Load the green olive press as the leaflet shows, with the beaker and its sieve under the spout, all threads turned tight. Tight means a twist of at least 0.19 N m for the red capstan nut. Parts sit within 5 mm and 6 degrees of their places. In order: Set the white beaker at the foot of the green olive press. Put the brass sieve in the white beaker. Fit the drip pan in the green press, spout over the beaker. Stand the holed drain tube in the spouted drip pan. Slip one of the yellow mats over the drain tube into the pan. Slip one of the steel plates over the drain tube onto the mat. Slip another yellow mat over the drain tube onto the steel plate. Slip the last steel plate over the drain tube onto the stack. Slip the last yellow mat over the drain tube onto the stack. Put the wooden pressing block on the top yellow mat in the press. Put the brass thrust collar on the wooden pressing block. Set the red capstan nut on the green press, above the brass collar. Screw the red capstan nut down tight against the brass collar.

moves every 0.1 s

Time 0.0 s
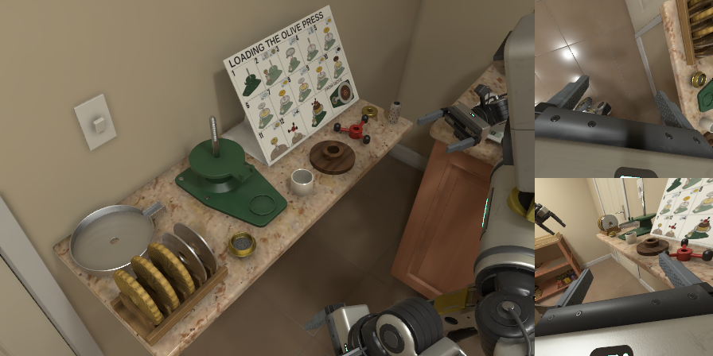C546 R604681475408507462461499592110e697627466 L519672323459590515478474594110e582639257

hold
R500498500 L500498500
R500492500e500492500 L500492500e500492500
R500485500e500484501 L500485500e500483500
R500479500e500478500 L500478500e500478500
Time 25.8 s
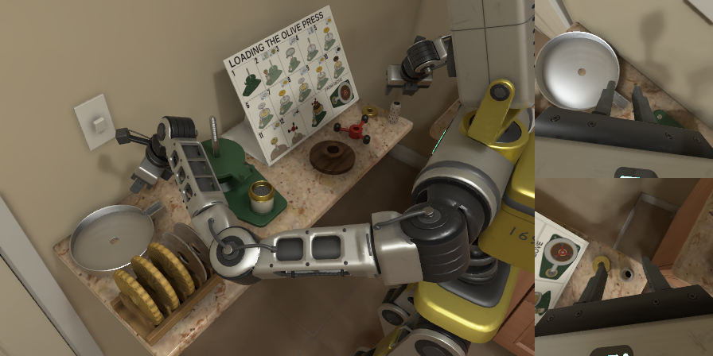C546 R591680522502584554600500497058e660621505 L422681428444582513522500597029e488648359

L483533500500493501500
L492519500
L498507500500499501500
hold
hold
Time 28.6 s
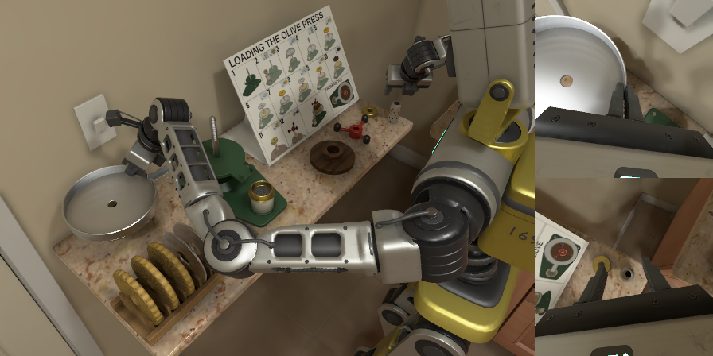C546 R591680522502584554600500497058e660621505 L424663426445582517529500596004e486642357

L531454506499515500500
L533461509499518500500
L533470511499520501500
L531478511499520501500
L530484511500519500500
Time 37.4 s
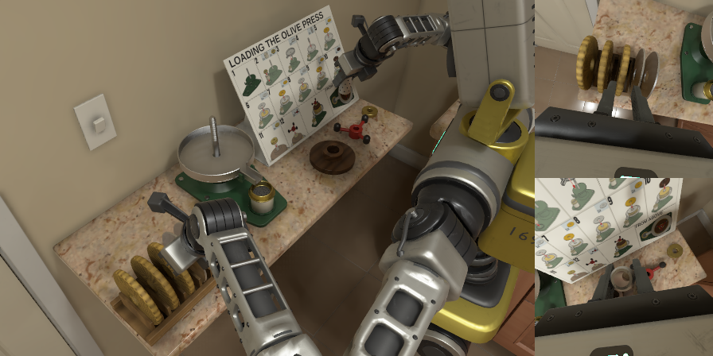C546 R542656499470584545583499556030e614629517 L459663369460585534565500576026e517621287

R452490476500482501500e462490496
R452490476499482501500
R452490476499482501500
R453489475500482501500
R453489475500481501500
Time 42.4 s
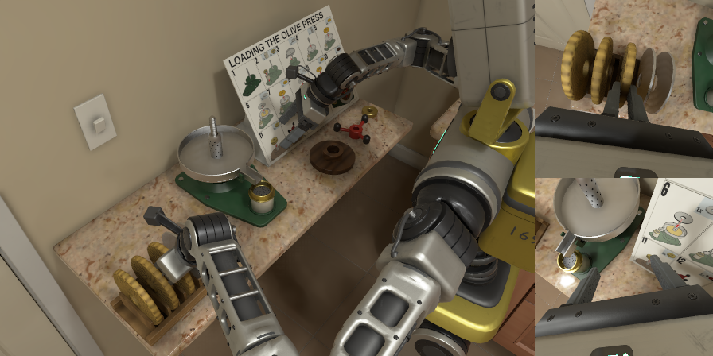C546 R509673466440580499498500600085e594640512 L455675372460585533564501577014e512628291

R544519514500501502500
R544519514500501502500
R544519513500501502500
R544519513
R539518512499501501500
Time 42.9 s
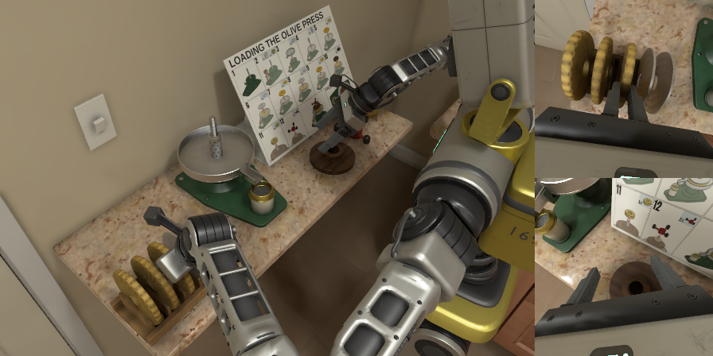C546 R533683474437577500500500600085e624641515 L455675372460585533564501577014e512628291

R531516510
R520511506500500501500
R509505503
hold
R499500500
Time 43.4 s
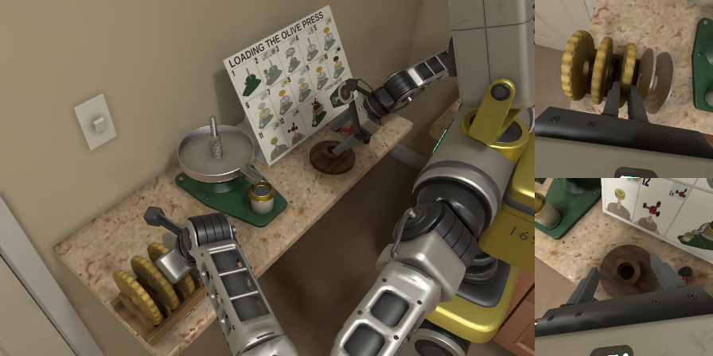C546 R540687476436577500500500600085e637638514 L455675372460585533564500577014e512628291

hold
L499493500
L499478500
L501462500502500503500
L503452498506500507500
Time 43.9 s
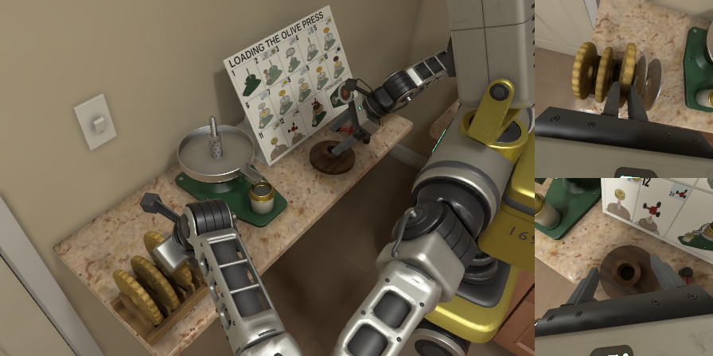C546 R540687476436577500500500600085e637638514 L455666372459585534564501577014e513627291

L504450498510500510500
L504452500513500511500
L505459506514498508500
L506469515516497502500
L505479523517497497500
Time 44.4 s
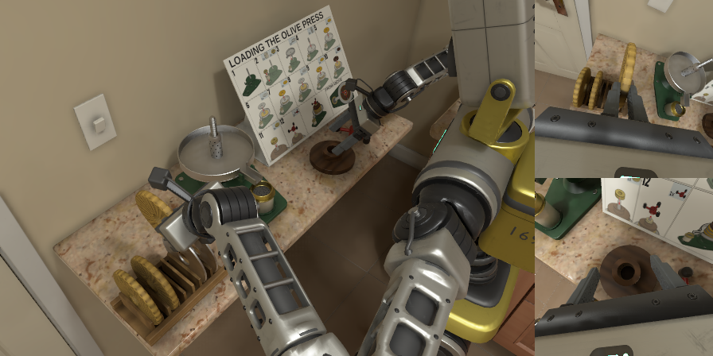C546 R540687476436577500500500600085e637638514 L458642375447567552562488578014e523615285

L504487526517496493500
L504492527516496491500
L505495528515497490500
L505496529515497489500
L505496529515496489500
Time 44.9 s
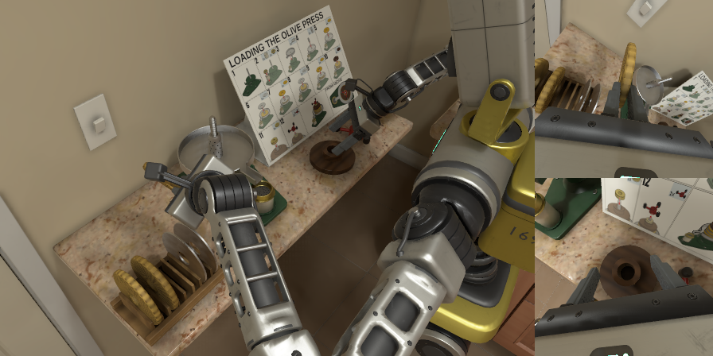C546 R540687476436577500500500600085e637638514 L460639389454559566553458574014e514624289

L505497528515496489500
L505497528515497490500
L505498529515497489500
L506498529515497489500
L506498529515496489500
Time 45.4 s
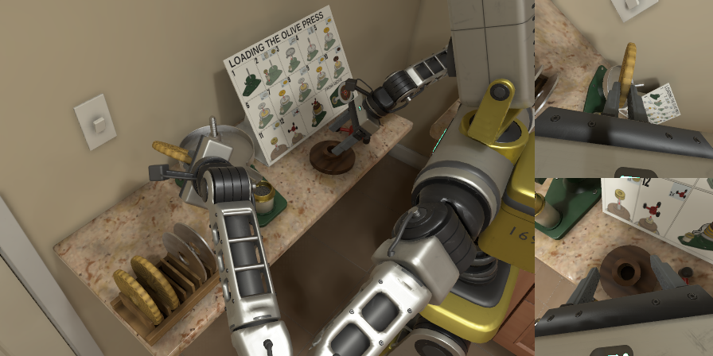C546 R540687476436577500500500600085e637638514 L463638406460546579534427560014e506634297

L506498529515496489500
L506499530515497489500e489517516
L506500530515497490500e490519519
L507501532515497490500e490525523
L509503534515497489500
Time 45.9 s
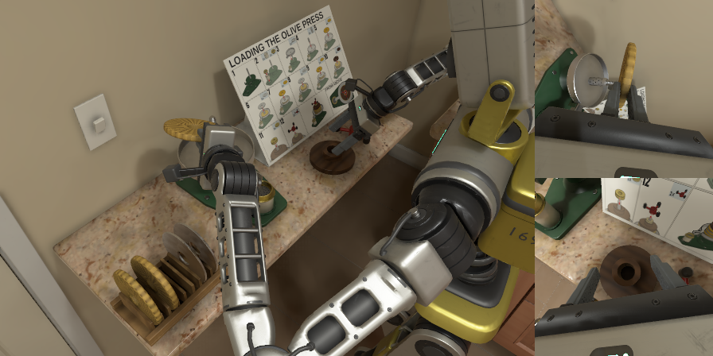C546 R540687476436577500500500600085e637639514 L466638424463530588514409538014e500645308

L509506538515496489500
L509509541515496489500
L509512540514497490500
L508512534511498492500
L506509523507499495500
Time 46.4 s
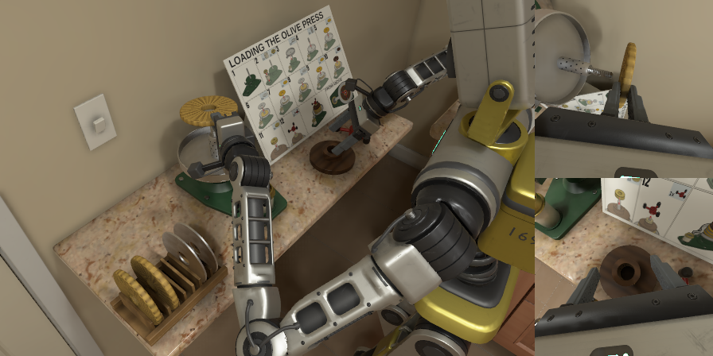C546 R540687476436577500500500600085e637639514 L470643443462516591497401516014e499666328

L503504510503499498500
hold
hold
hold
hold
L500511500502500501500e505503495
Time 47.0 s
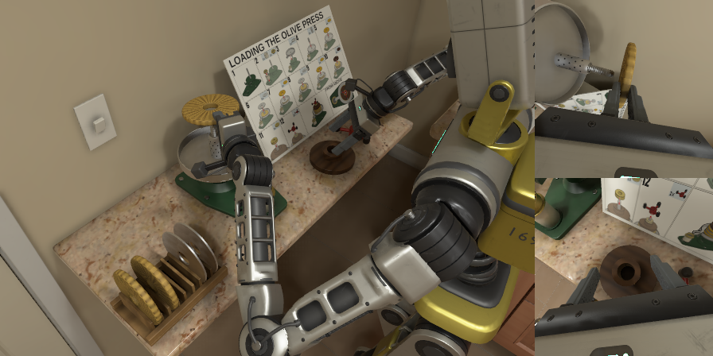C546 R540687476436577500500500600085e637639514 L471644445462515591494401514014e500669332

L501524500502501501500
L501532500
L501532500
L500528500
L500523500e515516501
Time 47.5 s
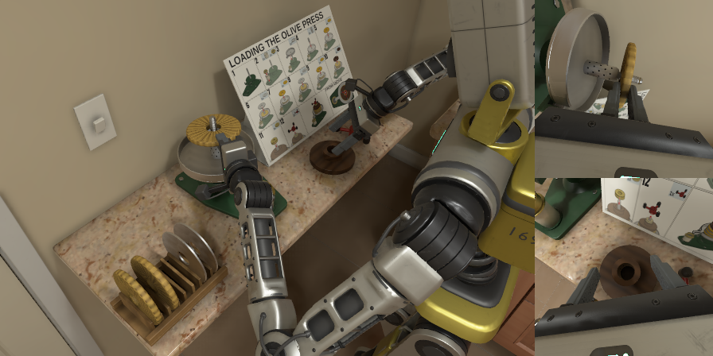C546 R540687476436577500500500600085e637639514 L471659445462513592495401512014e507675328

L500520500e516517504
L500519500e516515503
L500516500e515513503
L500515500e513512503
L500509500e508507502
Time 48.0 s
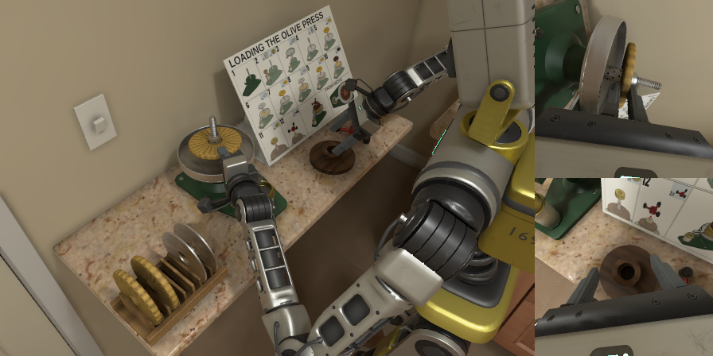C546 R540687476436577500500501600085e637639514 L471670445462513592495401513014e515683330

Le503503501
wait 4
L500500500500500500510
L500500500500500500505
hold
hold
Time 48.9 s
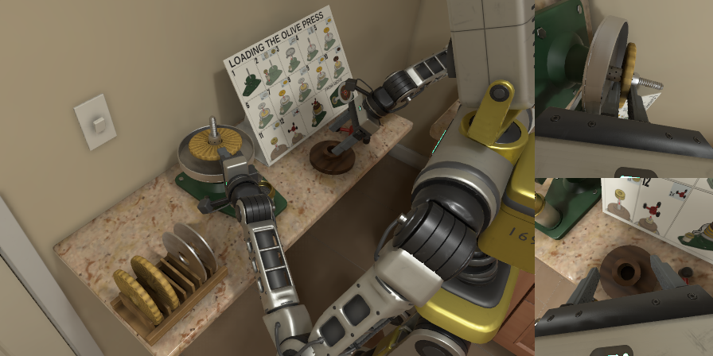C546 R540687476436577500500500600085e637639514 L471670445462514592495401513014e516684330

hold
hold
L502499495
L506498487
L508492482
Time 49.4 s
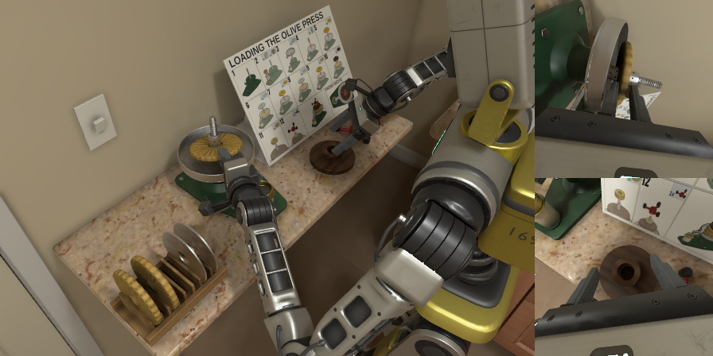C546 R540687476436577500500501600085e637639514 L471670444462514592495401513019e517683328

L507484482e500493483
L505475484498500501500e491486484
L502468484495502503500
L500471483491504505500
L499483480487505507500
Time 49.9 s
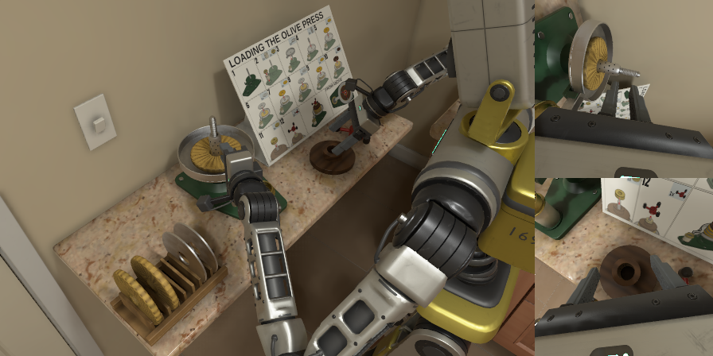C546 R540687476436577500500500600085e637639514 L474657433464519591500402520019e510673318

L498494479485506508500
L497498478484506508500
L497500478484506507497
L497501479485506507500
L497502479485506508500
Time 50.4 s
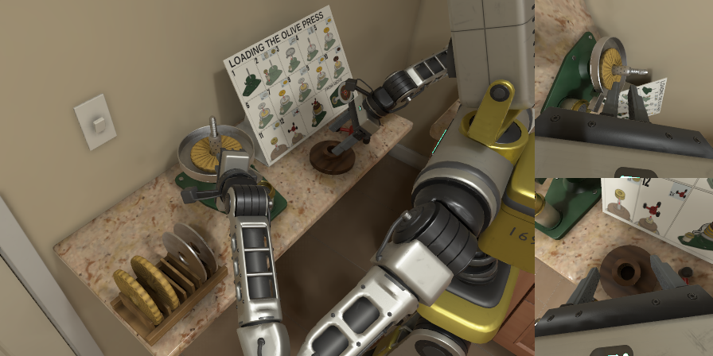C546 R540687476436577500500500600085e637639514 L473655421470540586517413546016e504654306

L497502478484506508500
L497502478484506508500
L496502478485506508500
L496502477485505508500
L496502477484505508500
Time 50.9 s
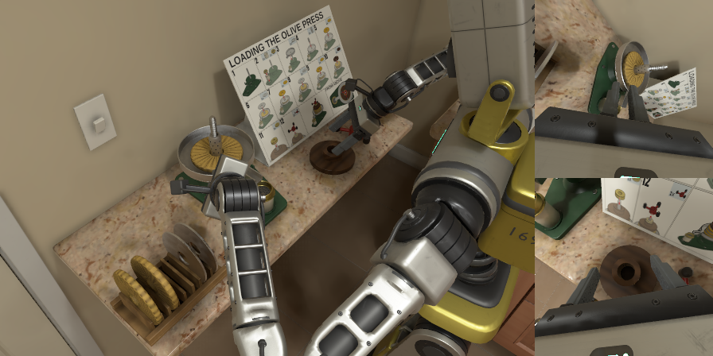C546 R540687476436577500500500600085e637639514 L471656409471560575535434566016e505643301

L496502477484506508500
L495503476485506507500
L495504475485506507500
L495504475484505508500
L495504474484505508500
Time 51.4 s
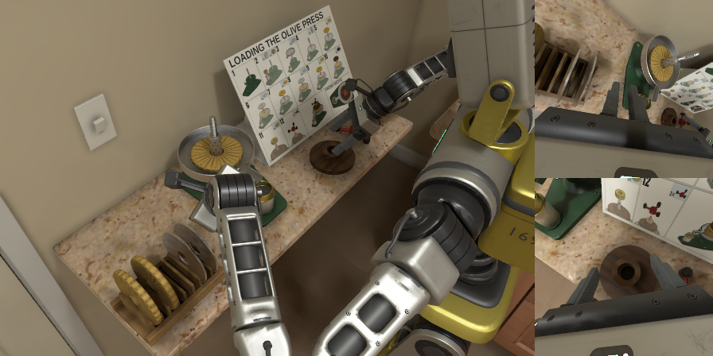C546 R540687476436577500500500600085e637639514 L469658396468575558550462577016e506637297

L495504473485506508500
L494506471485506508500
L494508470484506508500
L494509471485505507500
L495510474488504505500
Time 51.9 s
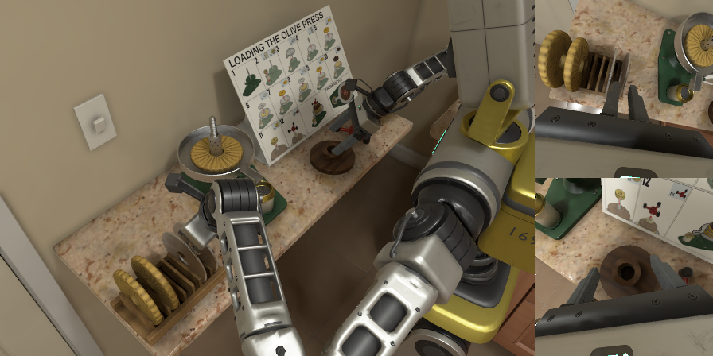C546 R540687476436577500500500600085e637639514 L466661380462584538562493578016e510630292

L497508481493503504500
L499504491497501502500
hold
hold
hold
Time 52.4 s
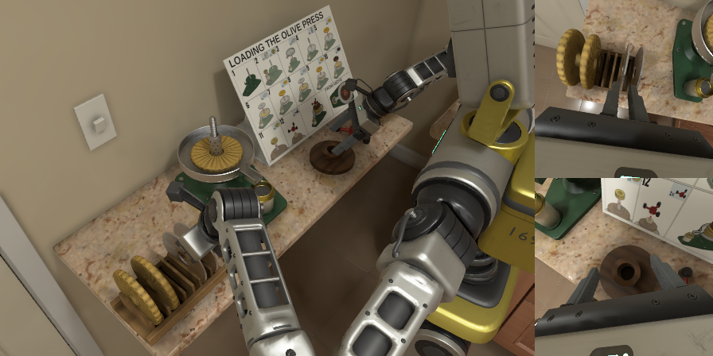C546 R540687476436577500500500600085e637639514 L465663375460585534564500577016e513626290

L496509503
L492518506
L490521508
L491520507
L493517505
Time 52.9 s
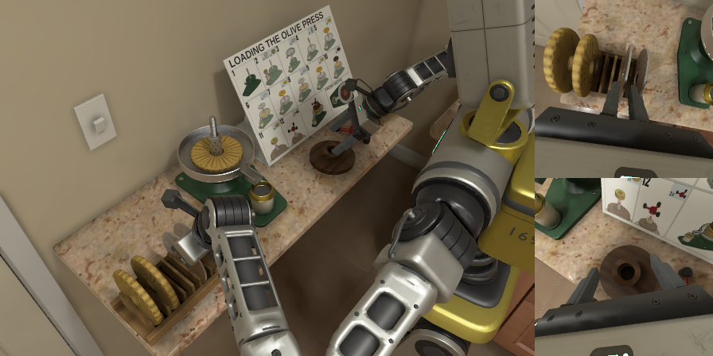C546 R540687476436577500500500600085e637639514 L461672378460585534564500577016e510632293

L495513504
hold
L500502501
hold
L500500500500500499484
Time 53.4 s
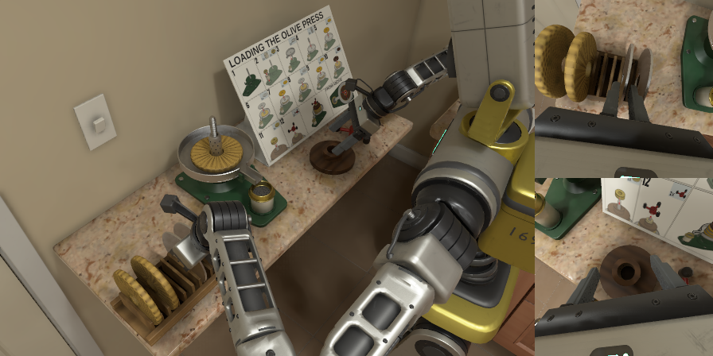C546 R540687476436577500500500600085e637639514 L460675379460585534564500577016e509634294

hold
L500499500
hold
hold
hold
hold
L500499500500500500500
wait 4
L501499500
hold
hold
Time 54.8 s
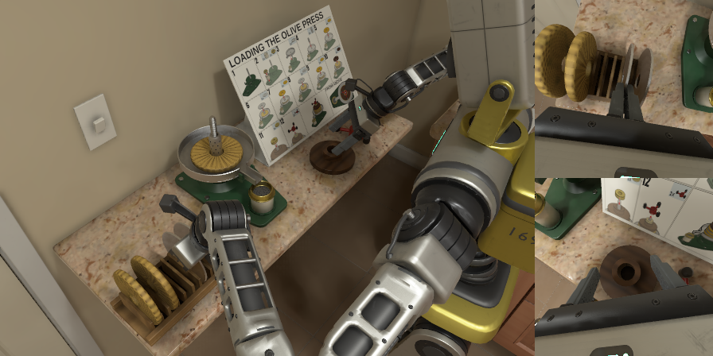C546 R540687476436577500500500600085e637639514 L460675379461586533564500577004e509634294

L501483499
L501467499501500501500
L501455499504500506500
L503451498508500509500
L505450499511499511500
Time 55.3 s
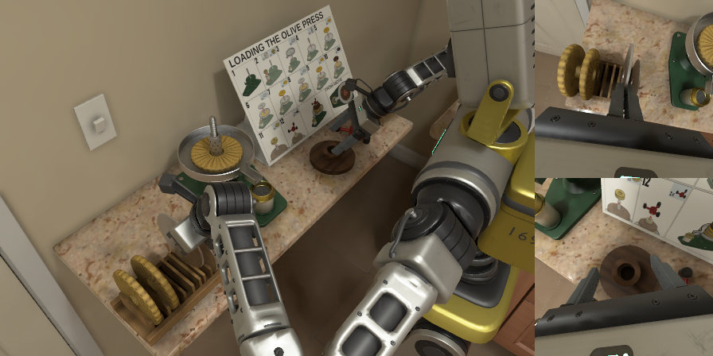C546 R540687476436577500500500600085e637639514 L461658378455581538564499577004e511628292

L505454501513499511500
L504463509515498506500
L503472517517496499500
L502482522517496495500
L502488524517496493500
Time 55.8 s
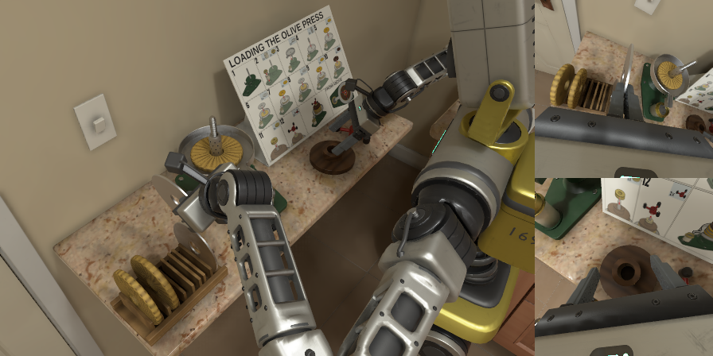C546 R540687476436577500500500600085e637639514 L463641384448565555560481578004e516622288

L503492524516496491500
L503495524515496490500
L502496525515497489500
L502497525515497489500e488513511
Re499496501 L503497525515496490500
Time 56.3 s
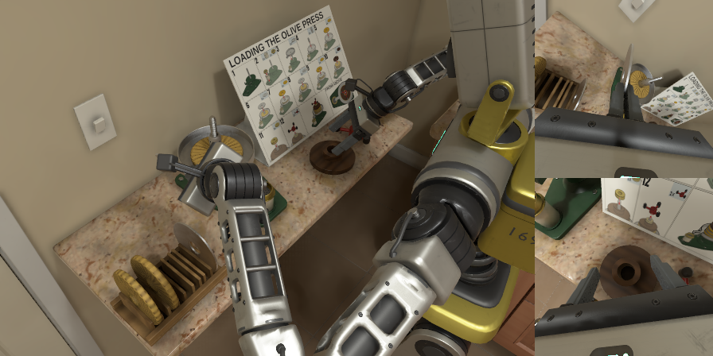C546 R540687476436577500500500600085e637639514 L464638398456557570548449572004e508631295

L504496525515496490500
L504497525515497489500
L503498525515497489500
L504498525515496489500
L504498526515496490500
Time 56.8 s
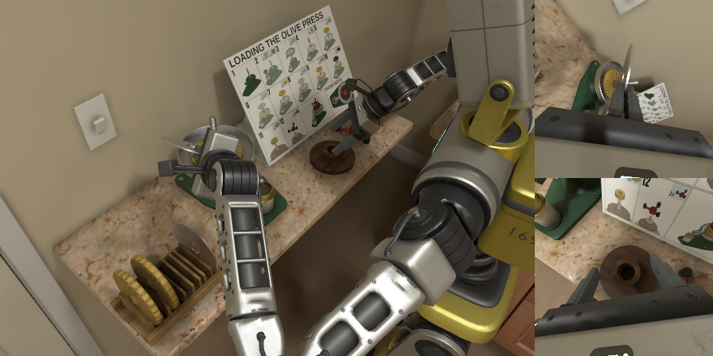C546 R540687476436577500500500600085e637638514 L465637410461546580531425559004e502639302

L505498527515497490500
L505500529515497489500
L505502531515496489500
L505504533515496489500
L506507537516497490500
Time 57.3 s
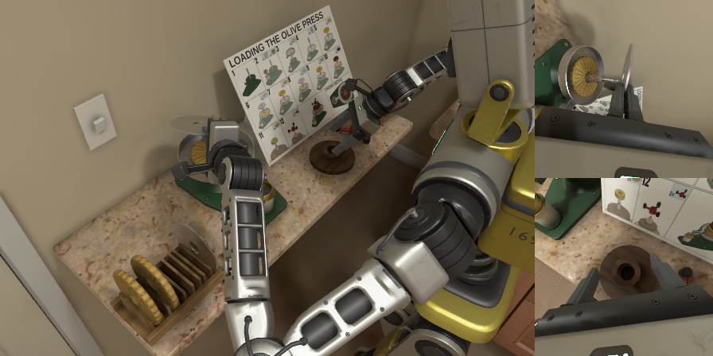C546 R540687476436577500500500600085e637638514 L468639428463529588508406534004e498653315

L507510540515497490500
L507511537512497491500
L506510529509498494500
L504506516506499497500
L502501505
